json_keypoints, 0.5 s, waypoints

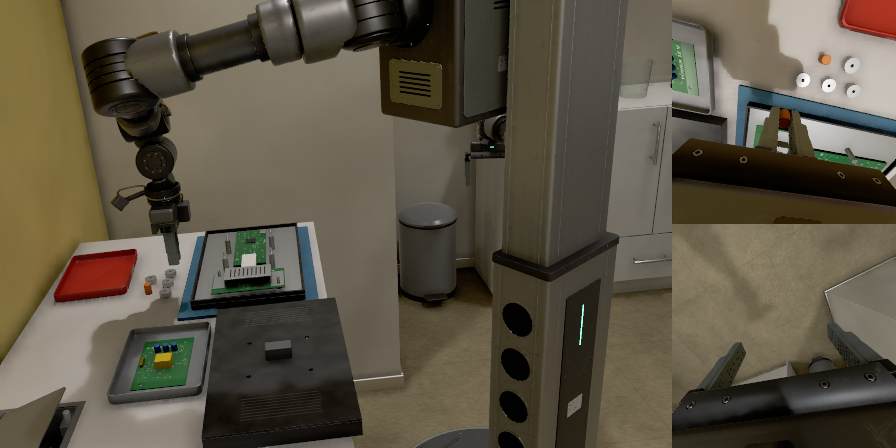R 425 -502 25, 0 0 -100, 74 68 0, 110. L 461 453 101, 0 -1 -100, 83 -56 0, 14. Base. Camera -717 955 645, 73 -57 -37, -63 -77 -6
{"right": {"points": [424.6, -502.5, 144.6, 376.7, -546.4, 24.6, 472.5, -458.5, 24.6]}, "left": {"points": [461.5, 453.2, 221.4, 475.0, 443.2, 101.4, 446.8, 461.9, 101.5]}, "base": [0.0, 0.0, 0.000]}

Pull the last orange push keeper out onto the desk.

{"right": {"points": [424.7, -502.8, 144.3, 376.8, -546.7, 24.4, 472.6, -458.8, 24.3]}, "left": {"points": [516.4, 517.3, 171.0, 524.6, 511.7, 51.0, 508.0, 522.8, 51.0]}}
